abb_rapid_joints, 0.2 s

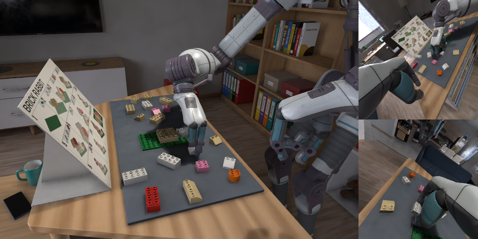R joints 54 24 -49 100 60 -70 -33, 603 61 33, 0 3 -100, 15 99 3, 25, tips 21 27 153, 22 90 155, 9 54 92. L joints 51 90 -52 130 65 -37 16, 510 354 178, 0 0 -100, -85 53 0, 3, tips 21 -41 153, 24 -75 155, 8 -54 93. Torso joints 486. Camera 864 662 471, -29 -84 -47, -95 32 1
T_ROB_R: MoveAbsJ [53.5,24.3,-48.8,100.5,60.4,-69.7,-32.8], vmax, fine, tool0;
T_ROB_R: g_MoveTo 25.0;
T_ROB_R: Set_thumb [21.0,26.6,153.4];
T_ROB_R: Set_index [22.3,89.7,154.7];
T_ROB_R: Set_middle [8.9,54.2,92.4];
T_ROB_L: MoveAbsJ [51.3,90.1,-51.5,130.1,65.3,-36.8,16.2], vmax, fine, tool0;
T_ROB_L: g_MoveTo 3.4;
T_ROB_L: Set_thumb [21.4,-40.9,153.3];
T_ROB_L: Set_index [23.8,-75.3,155.0];
T_ROB_L: Set_middle [8.1,-54.0,93.1];
Set_torso [485.7];

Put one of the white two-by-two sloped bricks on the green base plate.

T_ROB_R: g_MoveTo 15.9;
T_ROB_R: Set_thumb [21.0,33.5,153.4];
T_ROB_R: Set_index [22.3,84.8,154.7];
T_ROB_R: Set_middle [8.9,54.2,92.5];
T_ROB_L: g_MoveTo 3.8;
T_ROB_L: Set_thumb [21.5,-40.7,153.6];
T_ROB_L: Set_index [23.5,-75.9,155.1];
T_ROB_L: Set_middle [8.0,-53.9,93.2];
